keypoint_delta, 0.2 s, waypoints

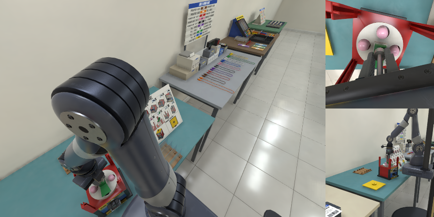R -272 615 193, -1 100 1, 42 0 91, 23. Base. Camera 1560, 0 70 72, 100 0 0

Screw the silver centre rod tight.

R500500500485499529518499467 B500500500
